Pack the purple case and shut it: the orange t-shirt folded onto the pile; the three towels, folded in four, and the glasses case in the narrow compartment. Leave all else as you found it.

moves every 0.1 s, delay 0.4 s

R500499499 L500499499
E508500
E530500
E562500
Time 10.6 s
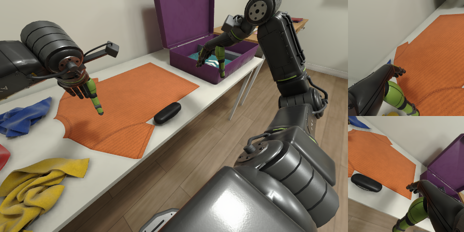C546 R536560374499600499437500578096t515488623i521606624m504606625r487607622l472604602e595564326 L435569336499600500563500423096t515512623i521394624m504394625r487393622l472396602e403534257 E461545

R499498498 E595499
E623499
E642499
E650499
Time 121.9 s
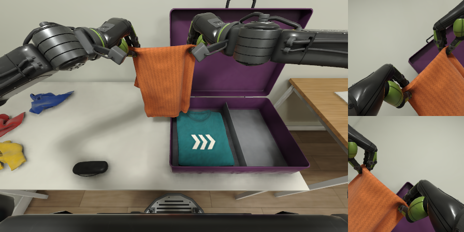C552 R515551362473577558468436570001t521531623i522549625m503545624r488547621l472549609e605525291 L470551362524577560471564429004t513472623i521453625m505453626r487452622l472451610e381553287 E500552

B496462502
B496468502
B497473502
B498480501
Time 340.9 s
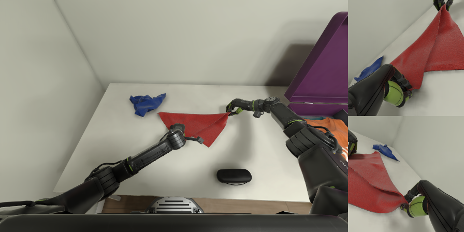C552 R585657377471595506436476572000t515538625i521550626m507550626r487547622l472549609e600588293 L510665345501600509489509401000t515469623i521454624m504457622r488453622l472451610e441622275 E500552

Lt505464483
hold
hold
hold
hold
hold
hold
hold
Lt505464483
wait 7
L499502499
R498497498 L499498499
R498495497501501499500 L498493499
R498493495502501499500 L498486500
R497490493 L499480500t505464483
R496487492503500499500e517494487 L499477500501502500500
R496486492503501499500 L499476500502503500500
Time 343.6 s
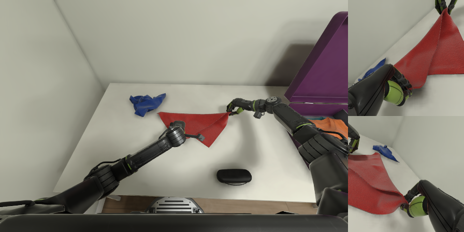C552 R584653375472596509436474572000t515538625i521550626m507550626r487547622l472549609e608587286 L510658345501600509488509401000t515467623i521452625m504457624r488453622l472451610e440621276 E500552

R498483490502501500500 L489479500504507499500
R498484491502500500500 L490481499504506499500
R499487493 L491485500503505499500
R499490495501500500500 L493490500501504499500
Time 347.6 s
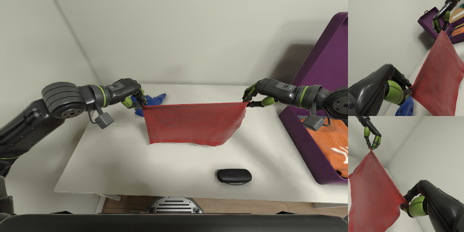C552 R566585333472590533440457568000t515538625i521550626m507550626r487547622l472549609e636550239 L473584334528590532440543432000t516465623i522450626m505460622r488453622l472451610e382583272 E500552

hold
hold
hold
hold
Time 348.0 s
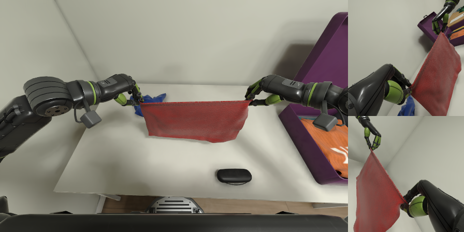C552 R565581331471590533441456568000t515539625i521550626m507550626r487547622l472549609e636548237 L471579332530590533439544434000t516464623i522449626m505462621r488453622l472451610e380580271 E500552

R500499500 Lm500502498
Li496526487
hold
hold
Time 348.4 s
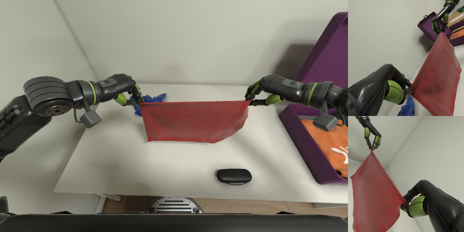C552 R565581331471590533441456568000t515539625i521550626m507550626r487547622l472549609e636548237 L471579331530590532439544434000t516463623i522448626m505462621r488453622l472451610e380580271 E500552

hold
hold
hold
hold
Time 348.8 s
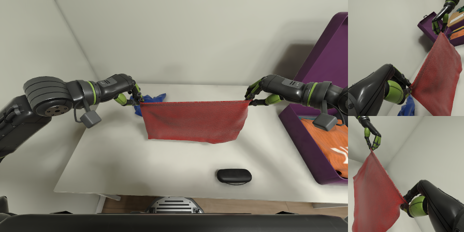C552 R565581331471590533441456568000t515539625i521550626m507550626r487547622l472549609e636548237 L471579331530590532439544434000t516463623i522448626m505461621r488453622l472451610e380580271 E500552

hold
hold
hold
hold
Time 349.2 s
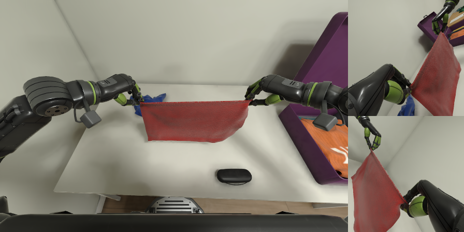C552 R565581331471590533441456568000t515539625i521550626m507550626r487547622l472549609e636548237 L471579332530590532439544434000t516463623i522448626m505461621r488453622l472451610e380580271 E500552

hold
hold
hold
hold
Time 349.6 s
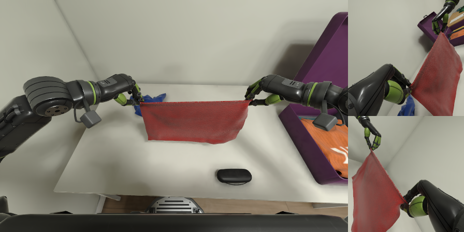C552 R565581331471590533441456568000t515539625i521550626m507550626r487547622l472549609e636548237 L471579332530590532439544434000t516462623i522448626m505461621r488453622l472451610e380580271 E500552

hold
hold
hold
hold
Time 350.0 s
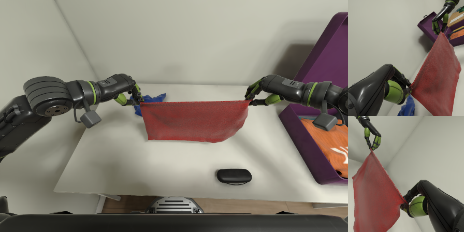C552 R565581331471590533441456568000t515539625i521550626m507550626r487547622l472549609e636548237 L471579332530590532439544434000t516462623i522448626m505461621r488453622l472451610e380580271 E500552

hold
hold
hold
hold
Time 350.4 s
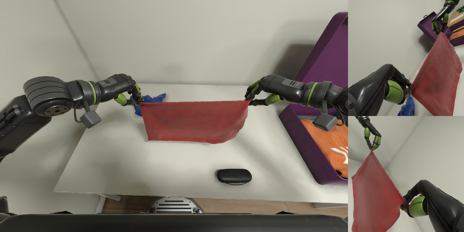C552 R565581331471590533441456568000t515539625i521550626m507550626r487547622l472549609e636548237 L471579332530590532439544434000t516462623i522448626m505461621r488453622l472451610e380580271 E500552

hold
hold
hold
hold
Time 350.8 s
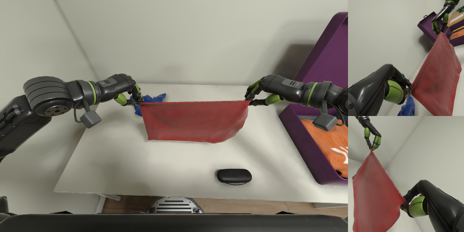C552 R565581331471590533441456568000t515539625i521550626m507550626r487547622l472549609e636548237 L471579332530590532439544434000t516462623i522448626m505461621r488453622l472451610e380580271 E500552

hold
hold
hold
hold
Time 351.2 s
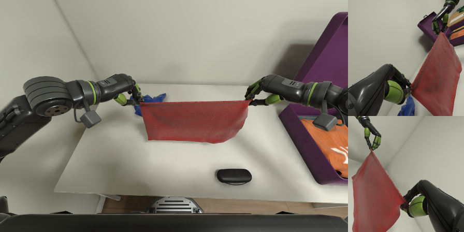C552 R565581331471590533441456568000t515539625i521550626m507550626r487547622l472549609e636548237 L471579332530590532439544434000t516462623i522448626m505461621r488453622l472451610e380580271 E500552

hold
hold
hold
hold
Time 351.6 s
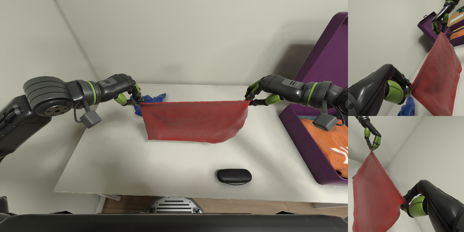C552 R565581331471590533441456568000t515539625i521550626m507550626r487547622l472549609e636548237 L471579332530590532439544434000t516462623i522448626m505461621r488453622l472451610e380580271 E500552

hold
hold
hold
hold
hold
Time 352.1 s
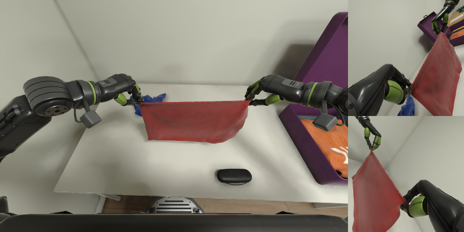C552 R565581331471590533441456568000t515539625i521550626m507550626r487547622l472549609e636548237 L471579332530590532439544434000t516462622i522447626m505461621r488453622l472451610e380580271 E500552

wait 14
R499501493499500499500 L500502493498500501500
R497503487498500498500 L502504487497500503500
R497502489498500498500 L501503489
R499501495 L500501495
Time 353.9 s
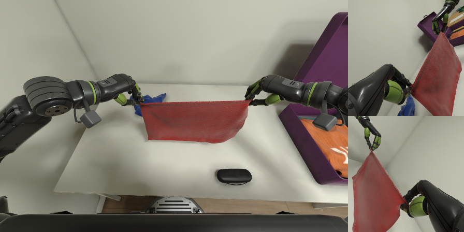C552 R565581331471590533441456568000t515538625i521550626m507550626r487547622l472549609e636548237 L471579332530590532439544434000t516462622i522447626m505461621r488453622l472451610e380580271 E500552

hold
hold
hold
hold
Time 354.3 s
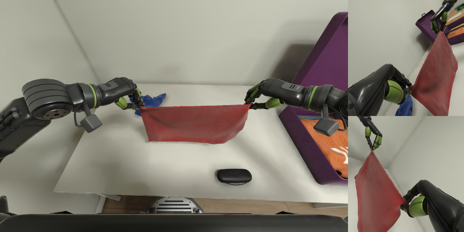C552 R564582327473591531440459569000t515538625i521550626m507550626r487547622l472549609e635547235 L472581328527591530438541433000t516462622i522447626m505461621r488453622l472451610e380579271 E500552

hold
hold
L499500499
R500504499e500507500 L499505499e499503499
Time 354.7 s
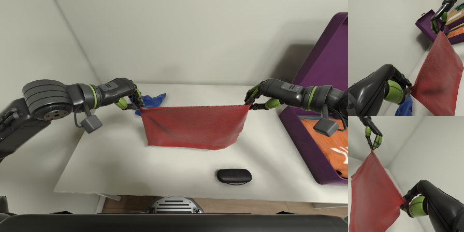C552 R564582327473591530440459569000t515538625i521550626m507550626r487547622l472549609e635547235 L472581328527591530438541433000t516462622i522447626m505461621r488453622l472451610e380580271 E500552

R500512499e500515500 L499512499e499511499
R499519499e500519500 L499519498e499518498
R499523499e500519500 L499523498e499521497
R499521498e500520500 L499522499e499521499
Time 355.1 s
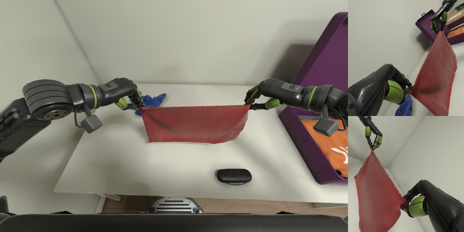C552 R564582327473591530440459569000t515538625i521550626m507550626r487547622l472549609e635547235 L472581328527591530438541433000t516461622i522447626m505461621r488453622l472451610e380580271 E500552

R500520499e500521499 L499521499e500521500
R500520499e500522499 L499520499e500521500
R500519499e500521500 L499519499e500521500
R500519499e500520500 L499518500e500520500
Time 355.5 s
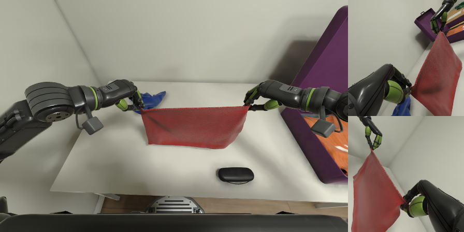C552 R564584327473591530440459569000t515538625i521550626m507550626r487547622l472549609e636548235 L472583328527591530438541433000t516461622i522447626m505461621r488453622l472451610e379580270 E500552

R500517499e500520500 L500517499e500519501
R499510500e500518500 L500511499e500515504
Le500508503
hold
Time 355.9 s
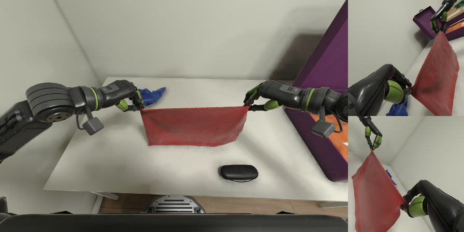C552 R564584327473591531440459569000t515538625i521550626m507550626r487547622l472549609e636549235 L472583328527591530438541433000t516461622i522447626m505461621r488453622l472451610e379581270 E500552

L499498500
R500500499
hold
hold
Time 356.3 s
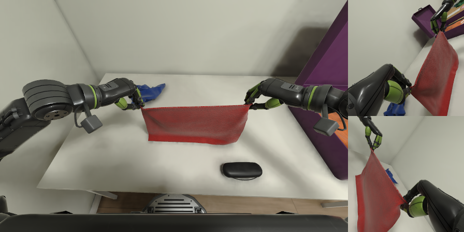C552 R564582327473591530440459569000t515538625i521550626m507550626r487547622l472549609e636548236 L472581328527591530438540432000t516461622i522447626m505461621r488453622l472451610e380579271 E500552

hold
hold
hold
hold
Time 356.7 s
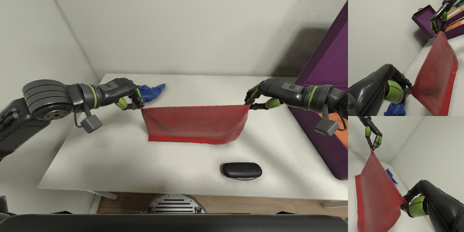C552 R564582327473591531440459569000t515538625i521550626m507550626r487547622l472549609e636548235 L472581328527591530438541433000t516461622i522447626m505461621r488453622l472451610e380579271 E500552

hold
hold
hold
hold
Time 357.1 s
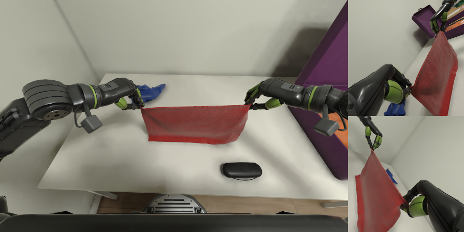C552 R564582327473591531440459569000t515538625i521550626m507550626r487547622l472549609e636548235 L472581328527591530438541433000t516461622i522447626m505461621r488453622l472451610e380579271 E500552

hold
hold
hold
hold
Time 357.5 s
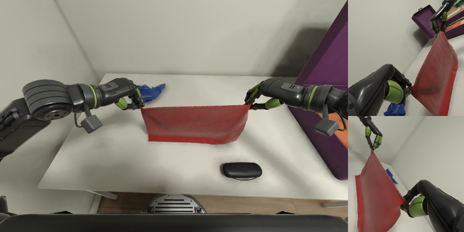C552 R564582327473591531440459569000t515538625i521550626m507550626r487547622l472549609e636548235 L472581328527591530438541433000t516461622i522447626m505461621r488453622l472451610e380579271 E500552

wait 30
R500500505 L500500505
R500501511 L500501511
R500503517 L500503517
R501505520 L500505521
R501507522 L501508523
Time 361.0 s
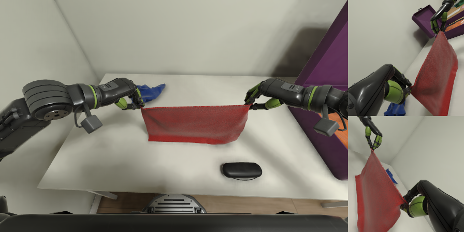C552 R564582327473591531440459569000t515538625i521550626m507550626r487547622l472549609e636548235 L472581328527591530438541433000t516461622i522447626m505461621r488453622l472451610e380579271 E500552

R500508523 L500509523
R500511523 L500511523
R500513521 L499514521
R500516520 L499517520
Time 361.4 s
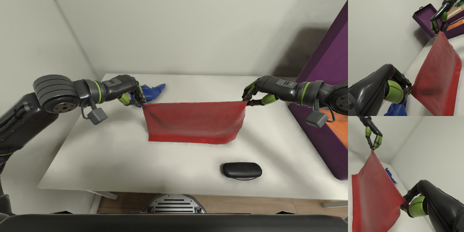C552 R565584334473591530440459569000t515538625i521550626m507550626r487547622l472549609e636551242 L472582335527591530438541433000t516461622i522447626m505461621r488453622l472451610e382581274 E500552

R499517519 L499518518
R500518518 L500519518
R500519519 L499520518
R500519519 L500520518
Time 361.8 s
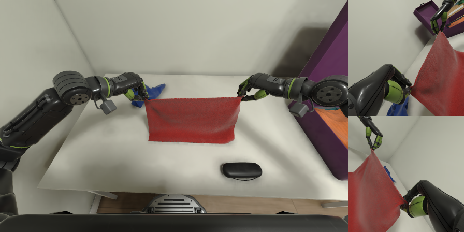C552 R565588343473591530440459569000t515538625i521550626m507550626r487547622l472549609e634556251 L473587344527591530438541433000t516461622i522447626m505461621r488453622l472451610e386584277 E500552

R499518518500499500500e494508517 L499519518
R499518518e493509517 L500519518
R500517519501500500500 L499518518
R500518518 L499518518
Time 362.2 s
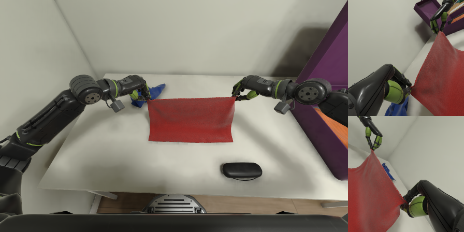C552 R565598352473591530440459569000t515538625i521550626m507550626r487547622l472549609e632561258 L473596353527591530438541432000t516461622i522447626m505461621r488453622l472451610e389588278 E500552

R500518518 L499518518500500500500
R500517518 L500518518
R500518518 L500518518
R499517517 L500518516
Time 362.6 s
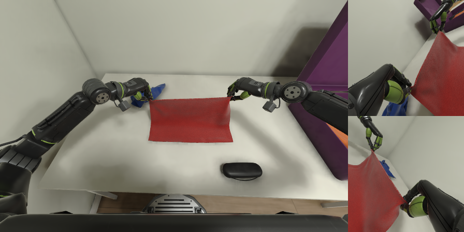C552 R565606361473591530439459568000t515538625i521550626m507550626r487547622l472549609e629566265 L473605362527591530438541432000t516461622i522447626m505461621r488453622l472451610e392591280 E500552

R499515514 L499515514
R500511510 L499511511
R500507507 L499507507
R500503503 L499504503
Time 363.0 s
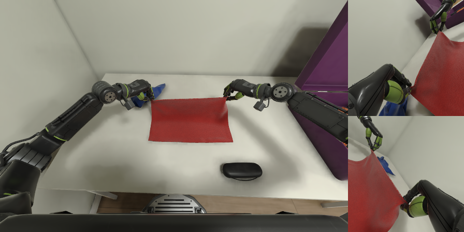C552 R565614369473591530439459568000t515538625i521550626m507550626r487547622l472549609e625572272 L473613370528592530438540432000t516461622i522447626m505461621r488453622l472451610e397594283 E500552

R499500500 L499501500
hold
hold
hold
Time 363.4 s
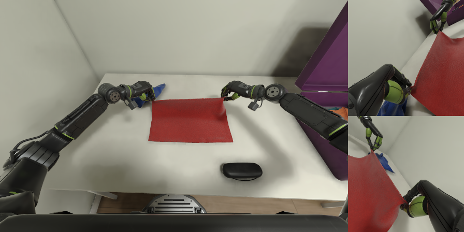C552 R565620374473591530439459568000t515538625i521550626m507550626r487547622l472549609e622576275 L473619375527591530438540432000t516461622i522447626m505461621r488453622l472451610e400595285 E500552

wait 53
R500498494 L499498494
R500498489 L499498489
R500498482 L499498483
R499498478 L499498479
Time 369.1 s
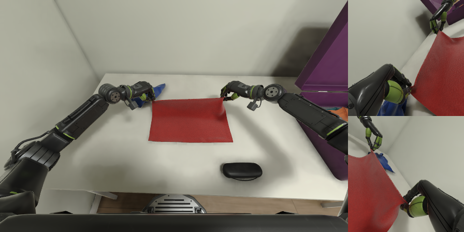C552 R565621374473591531439459568000t515538625i521550626m507550626r487547622l472549609e622576276 L473619375527591530439541432000t516460622i522447627m505461621r488453622l472451610e400595285 E500552

R499498475 L499498477
R499499473 L499499475
R500501473 L499501474
R500502474e509489484 L499502474
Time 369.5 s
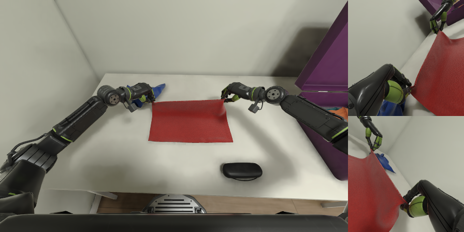C552 R565620370473591531439459568000t515538625i521550626m507550626r487547622l472549609e624575272 L473619371527591530439541432000t516460622i522447627m505461621r488453622l472451610e398596282 E500552

R499505474500500501500 L499504475501500499500
R499506474501500501500 L500507474
R500509473 L500509474
R500509474 L500509475
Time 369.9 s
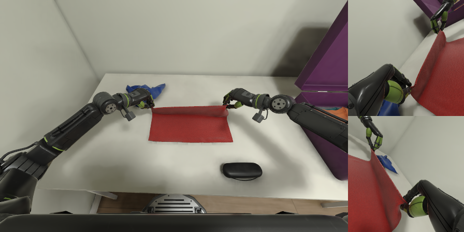C552 R565620360473591531439459568000t515538625i521550626m507550626r487547622l472549609e628571265 L473619361527591530439541432000t517460622i522447627m505461621r488453622l472451610e394597276 E500552

R499510474500499501500 L499510476
R499510475501499501500 L499510476501500499500
R499512474 L499511474
R499512474 L499513474
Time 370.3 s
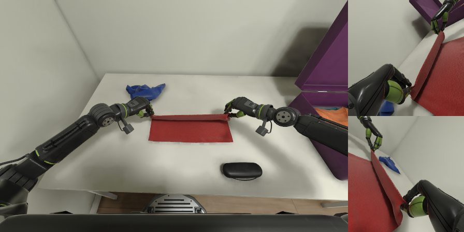C552 R565623349472591532440458568000t515538625i521550626m507550626r487547622l472549609e632567257 L473622351528591531439542433000t516460622i522447627m505461621r488453622l472451610e390599268 E500552

R498513476501500501500 L499514478
R498514481 L499515482
R499517486500499501500 L499517487501500499500
R500517492 L499518492
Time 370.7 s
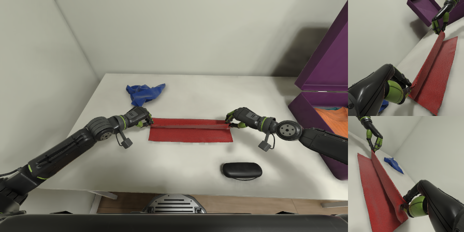C552 R565627339472590532440457567000t515538625i521550626m507550626r487547622l472549609e633565251 L473626342529590532439543433000t517460622i522447627m505461621r488453622l472451610e387600259 E500552

R500516496 L499515496
R500512499 L500512498
R500507499 L500507500
hold
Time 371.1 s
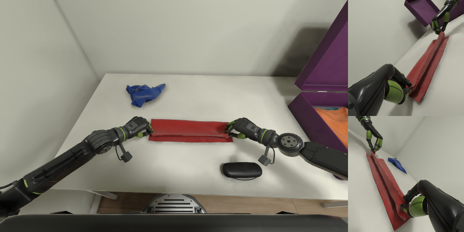C552 R565635330471590533440456567000t515538625i521550626m507550626r487547622l472549609e633569245 L473633333530590532440544434000t517460622i522447627m505461621r488453622l472451610e386602252 E500552

hold
hold
hold
hold
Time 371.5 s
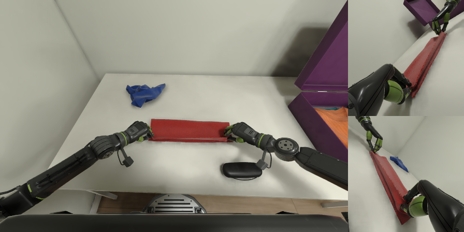C552 R565640329471590533440456567000t515539625i521550626m507550626r487547622l472549609e632575243 L473639332530590533440544434000t516460622i522447627m505461621r488453622l472451610e387603250 E500552

hold
hold
hold
hold
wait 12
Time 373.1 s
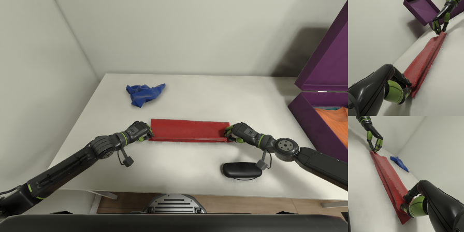C552 R565640329471590533440456567000t515539625i521550626m507550626r487547622l472549609e632574243 L473639332530590533440544434000t516460622i522447627m505461621r488453622l472451610e387603250 E500552

hold
R500499500t505535481i497480490m498489494r500502500l500502500 Lt503475487i496524488m500500499r499498500l500498500
R500499501t502517492i499495497m497500497r500508501l499508501 Lt501489496i498509496m499490503r499492500l499492501
R500498501t500495499i499512500m496515501r500518501l499519501 L499499501t499507501i499493498m500477505r499482500l499485501
R500498502t500487500i500517500m498515500r500515500l500520500 L499498501t498514503i499488499m500478505r500485500l500484500
R500497501t501484501i499517499m498515500r501509499l501513499 Lt499518503i499487498m499485502r501491500l501491499
R500497501t500488501m499508499r500507499 L500498500t499511502i499491500m499491500r501494500l501494499
Rt500496500i500503500m499503500r500505500l501501499 Lt500503501i500497500l501496499
R500499501 L499498500t500499500i500501500
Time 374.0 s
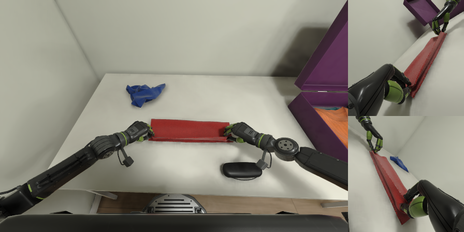C552 R565640329471590533440456567000t514539623i521554626m505554625r487555622l471558610e632574243 L473639332530590533440544434000t516459621i522443627m505452623r487445622l471443610e387603250 E500552

Li500501500
Ri500499500
hold
hold
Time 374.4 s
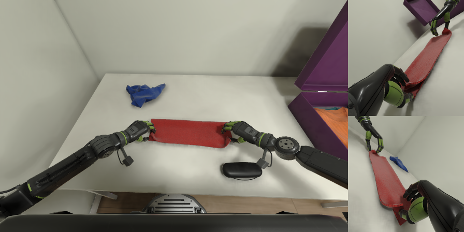C552 R565639330471590533440456567030t515524624i521570625m504569625r488568621l472570609e632574243 L473638332530590533440544434028t515475625i521432625m504434625r488433622l472432609e387603250 E500552

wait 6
R504499497499500499500 L497499496499500501500
R509497493498500498500 L493498492
R513495491496500496500 L488497489498500502500
R514493490495500495500 L486495487497500503500
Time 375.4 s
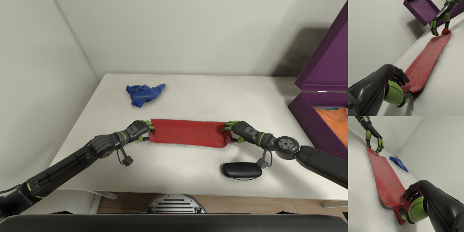C552 R565639330471590533440456567028t515525624i521568625m504568626r488568622l472570609e632574243 L472638332530590533440544434026t515474624i521433625m504433625r488432622l473430609e387603250 E500552

R514489495494499494500 L485491489496499503500
R513486498493497493500 L485488491495497504500
R513482501493496493500 L486483494495496504500
R511480501492496493500 L487479495494495504500
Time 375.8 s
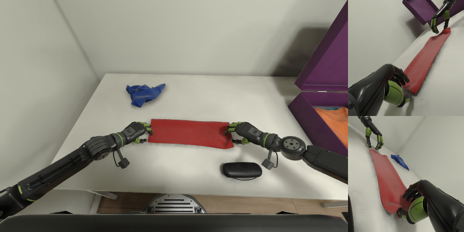C552 R570638327474592529438462569028t515525624i521568625m504568626r488568622l472570609e634569243 L469637329527591530439541433026t515474624i521433625m504433625r488432622l473430609e385600248 E500552

R508478502492496492500 L487476496494495505500
R505478502493495493500 L488476497494495505500
R501481503495493494500 L487477498495494504500
R498483505496491495500 L487479498495493504500
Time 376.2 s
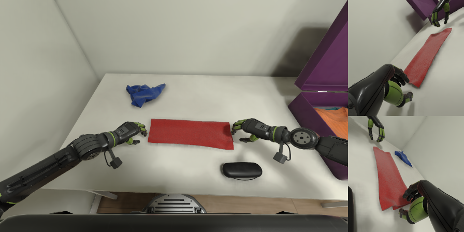C552 R575632326482597518432474569028t515525624i521568625m504568626r488568622l472570609e635559244 L463632325521594525440533427026t515474624i521433625m504433625r488432622l473430609e380594247 E500552

R493484507497490496500e497513514 L487480498495492503500
R490485509497490496500e496514518 L488481499495492503500
R488487510498491496500e494517521 L488482500495493503500
R487490510498492497500 L490484500495494503500
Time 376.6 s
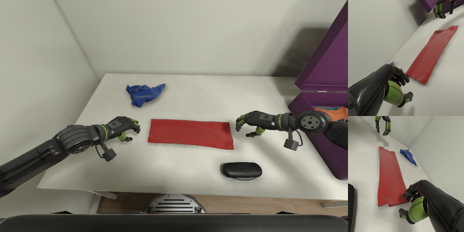C552 R577624327490599508424487564028t515525624i521568625m504568626r488568622l472570609e635558245 L457622323513597519445523420026t515474624i521433625m504433625r488432622l473430609e377587249 E500552

R488492508498493498500 L492487499496495502500
R491494506499495498500 L494491499498496501500
R494496503 L496495499499498501500
R498498500500499500500
